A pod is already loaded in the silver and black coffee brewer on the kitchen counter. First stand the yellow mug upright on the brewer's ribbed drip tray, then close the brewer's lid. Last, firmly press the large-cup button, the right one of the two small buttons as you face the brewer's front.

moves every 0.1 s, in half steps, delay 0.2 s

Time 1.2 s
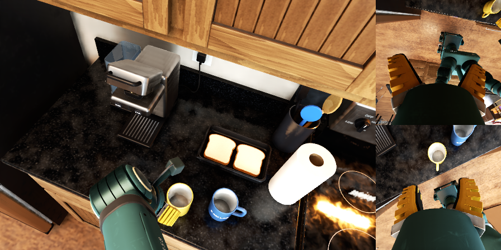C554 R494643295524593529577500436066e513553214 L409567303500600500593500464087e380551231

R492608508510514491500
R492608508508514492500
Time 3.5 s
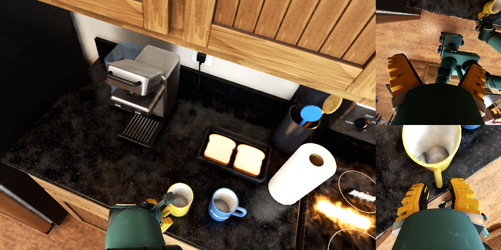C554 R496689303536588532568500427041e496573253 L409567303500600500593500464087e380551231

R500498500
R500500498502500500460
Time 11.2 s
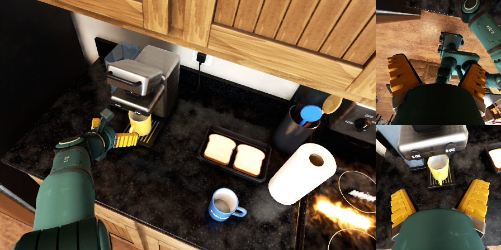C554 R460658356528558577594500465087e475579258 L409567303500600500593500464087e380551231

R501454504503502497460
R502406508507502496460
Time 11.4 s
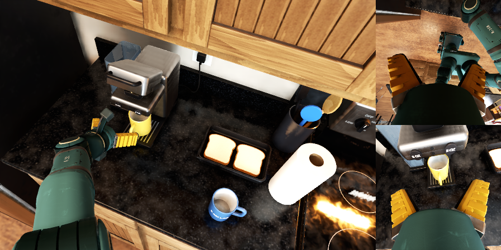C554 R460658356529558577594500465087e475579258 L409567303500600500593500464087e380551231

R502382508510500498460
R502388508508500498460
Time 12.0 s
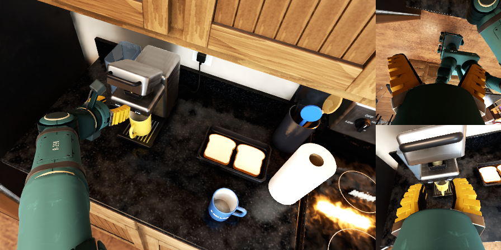C554 R461627359531550581593500464046e479569248 L409567303500600500593500464087e380551231

R519430551506500499500
R526464572
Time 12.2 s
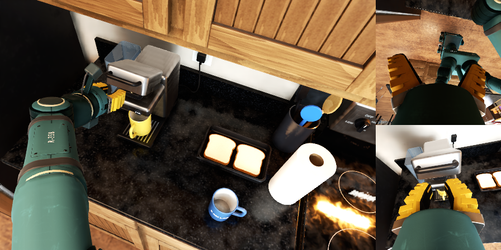C554 R461615361532548582593500464001e481568248 L409567303500600500593500464087e380551231

R528496580502500500500
R527516574
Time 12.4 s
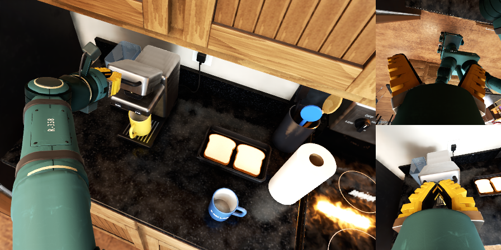C554 R464608369532546583593500464000e481572252 L409567303500600500593500464087e380551231

R515538544
R507554519
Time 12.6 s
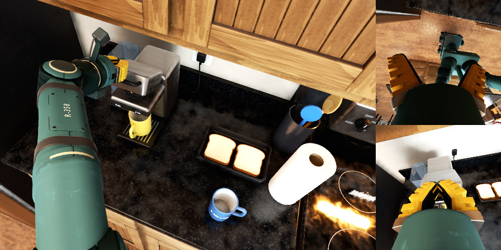C554 R468609377532546583593500463000e481578258 L409567303500600500593500464087e380551231

R501560504
R500564500
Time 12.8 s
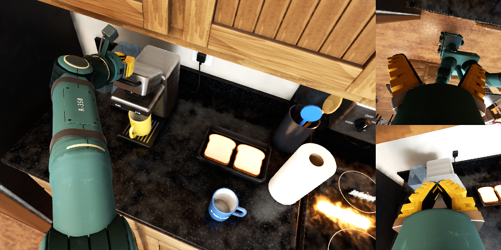C554 R468614380532546583593501464000e480581260 L409567303500600500593500464087e380551231

R498556500e498510509
R500544500
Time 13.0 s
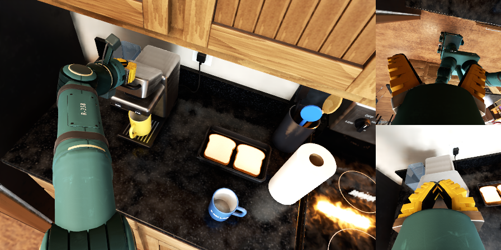C554 R468620380532545583593501464000e479582261 L409567303500600500593500464087e380551231

R500534500
R500528500
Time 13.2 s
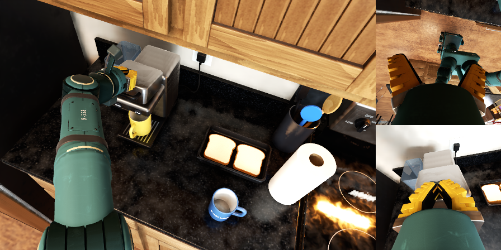C554 R468626380532545583593501464000e480583262 L409567303500600500593500464087e380551231

R500518498
hold
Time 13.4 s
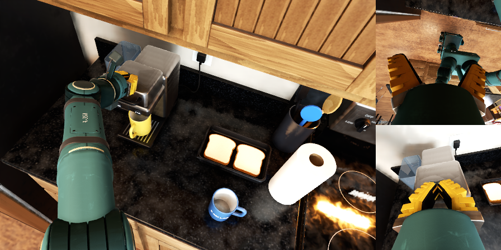C554 R468629380532545583593501464000e479584262 L409567303500600500593500464087e380551231

R500506500
hold
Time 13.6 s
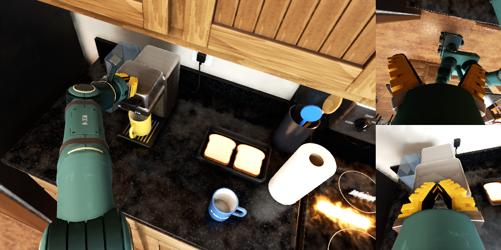C554 R468629380532545583593501464000e479584262 L409567303500600500593500464087e380551231

hold
R495484481
R492466459
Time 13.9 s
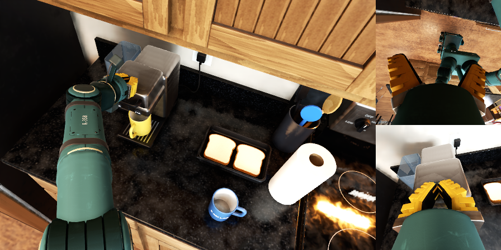C554 R468629380532545583593501464000e479584262 L409567303500600500593500464087e380551231

R491470430498500500500
R494496411
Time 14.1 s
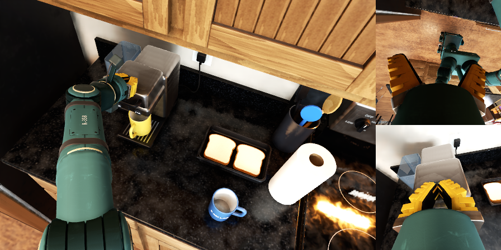C554 R467626376532545583593501464000e479579259 L409567303500600500593500464087e380551231

R497524412496500501500
R500548426
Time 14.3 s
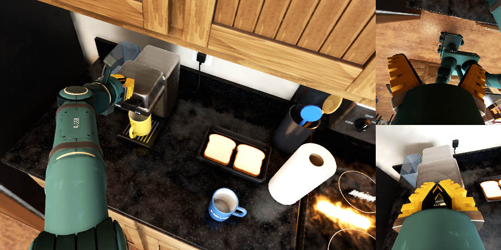C554 R467625369532546583593501464000e480572252 L409567303500600500593500464087e380551231

R503570454496500501500
R505584480496500501500
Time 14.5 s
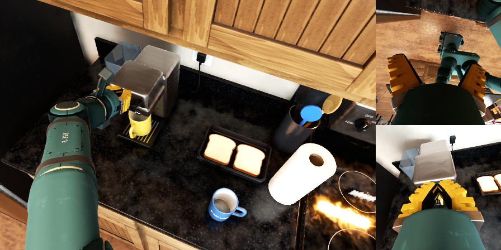C554 R466628360531547583593501464000e480569248 L409567303500600500593500464087e380551231

R509590496496500501500
R509586502496500501500
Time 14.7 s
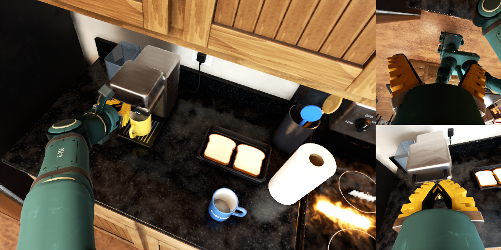C554 R466636355531548582594500465000e479570249 L409567302500600500593500464087e380551231

R509570512
R515552525498500500500
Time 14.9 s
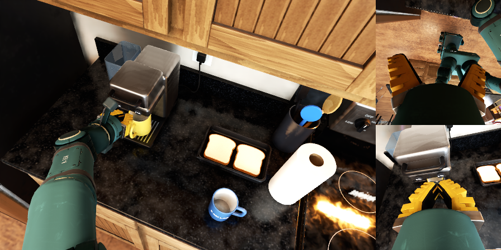C554 R468646355531549582594500465000e478573253 L409567303500600500593500464087e380551231

R517528537
R517510543
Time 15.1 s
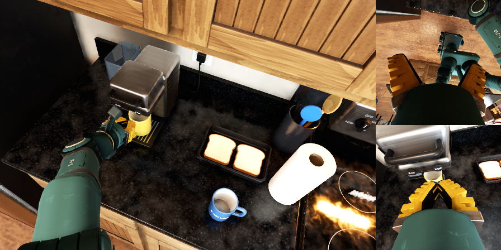C554 R469654358531550581593500464000e477577256 L409567303500600500593500464087e380551231

R514502540
R510500531
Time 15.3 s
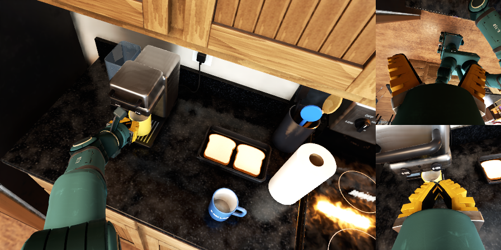C554 R471656361531550581593500464000e478580259 L409567303500600500593500464087e380551231

R510498524
R509498518
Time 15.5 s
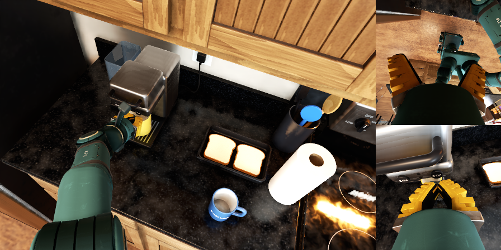C554 R472656366531550581593500464000e478582261 L409567303500600500593500464087e380551231

R505500511
hold
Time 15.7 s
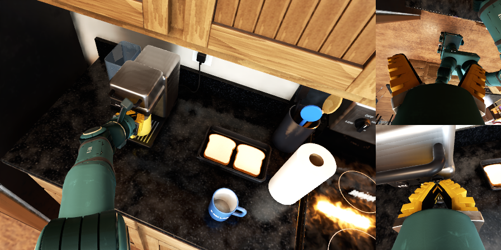C554 R473656368531550581593500465000e479583262 L409567303500600500593500464087e380551231

hold
hold
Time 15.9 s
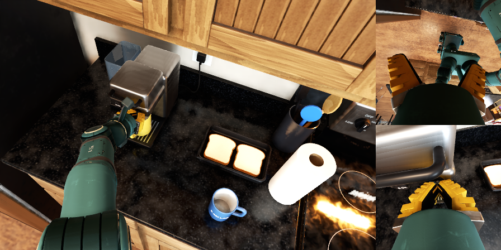C554 R473656368531550581593500465000e479584262 L409567302500600500593500464087e380551231

R493500479
R482498451500500500540
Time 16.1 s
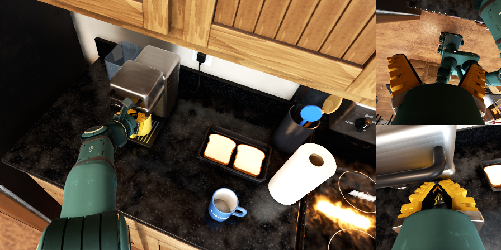C554 R473656368531550581594500465000e479583262 L409567302500600500593500464087e380551231

R470492431500500500540
R466484424500500500540
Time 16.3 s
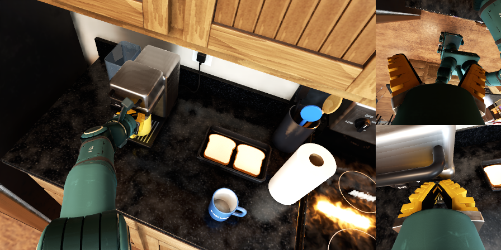C554 R471656363531550581594500465000e478580259 L409567303500600500593500464087e380551231

R465480424500500500540
R463478427500502500540
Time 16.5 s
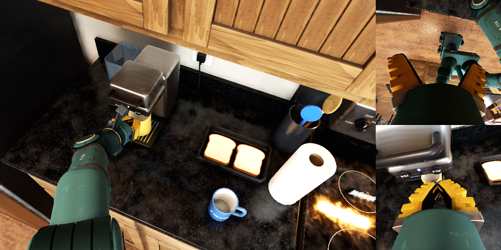C554 R468654355530550581594500465005e478576255 L409567303500600500593500464087e380551231

R463476425498502500540
R465476426498500500540
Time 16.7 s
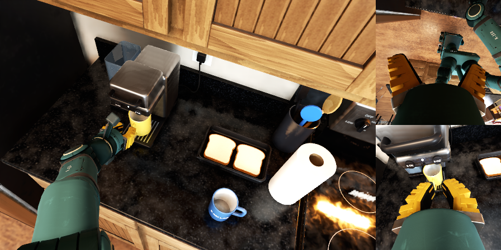C554 R464652347531550581593501465041e477571250 L409567303500600500593500464087e380551231

R478484454500500500540
R495496487500502498533
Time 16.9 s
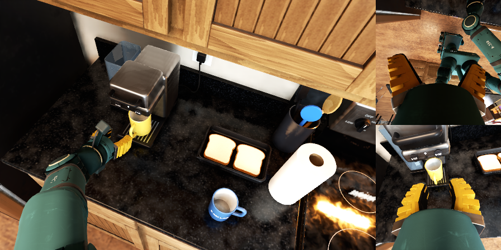C554 R461649341530550581594501465045e476567245 L409567303500600500593500464087e380551231

R498502500
R500502500500500500500
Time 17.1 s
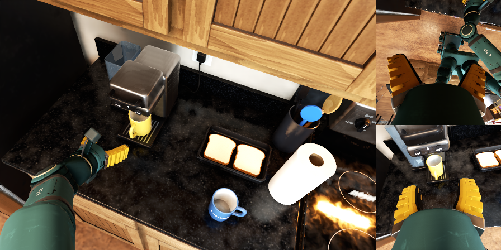C554 R459648337531550581593500464087e476566244 L409567302500600500593500464087e380551231

hold
hold
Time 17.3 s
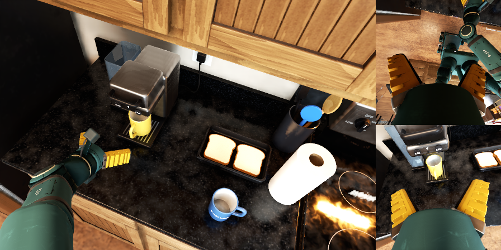C554 R459648337531550581593500464087e476567244 L409567303500600500593500464087e380551231

hold
hold
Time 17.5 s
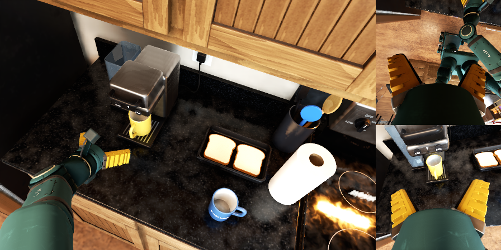C554 R459648337531550581593500464087e476566244 L409567302500600500593500464087e380551231

hold
hold
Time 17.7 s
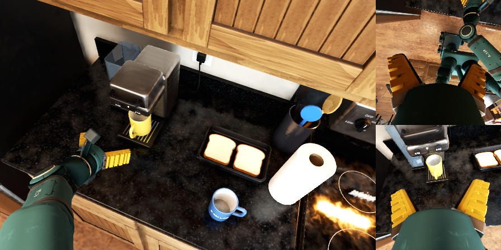C554 R459648337531550581593500464087e476566244 L409567303500600500593500464087e380551231

hold
hold
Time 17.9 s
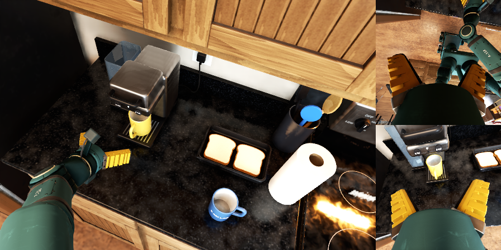C554 R459648337531550581593500464087e476566244 L409567303500600500593500464087e380551231

hold
hold
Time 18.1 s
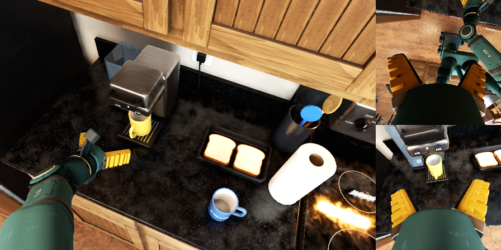C554 R459648337531550581593500464087e476566244 L409567303500600500593500464087e380551231

hold
hold
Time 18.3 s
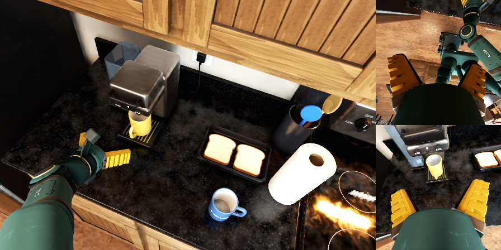C554 R459648337531550581593500464087e476566244 L409567303500600500593500464087e380551231

hold
hold
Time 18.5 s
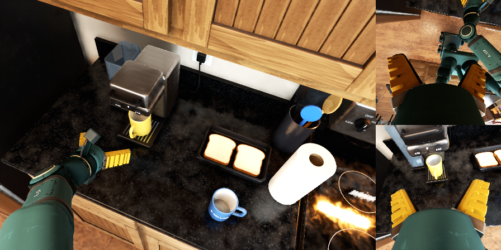C554 R459648337531550581593500464087e476566244 L409567303500600500593500464087e380551231

hold
hold
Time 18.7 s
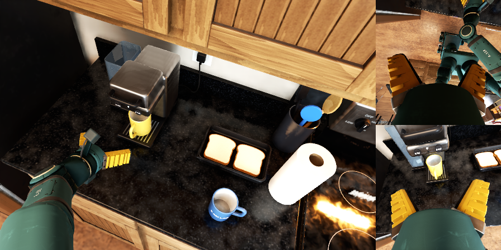C554 R459648337531550581593500464087e476566244 L409567303500600500593500464087e380551231

done
